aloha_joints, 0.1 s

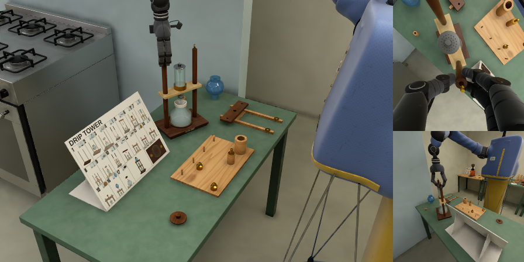R joints 115 25 -127 83 -67 27 16, 893 -203 365, -3 2 -100, -64 77 3, 9, tips 0 -15 176, 15 16 178, -15 16 178. Torso joints 747. Base. Camera 11 1191 1136, 38 -73 -57, -89 -46 0
[2.009, 0.437, -2.221, 1.447, -1.165, 0.474, 0.274, 0.06, 0.000, -0.015, 0.176, 0.015, 0.016, 0.178, -0.015, 0.016, 0.178, 0.747, 0.000, 0.000, 0.000]

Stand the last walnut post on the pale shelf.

[2.008, 0.438, -2.222, 1.447, -1.164, 0.474, 0.273, 0.09, 0.000, -0.019, 0.176, 0.015, 0.019, 0.178, -0.015, 0.019, 0.178, 0.747, 0.000, 0.000, 0.000]
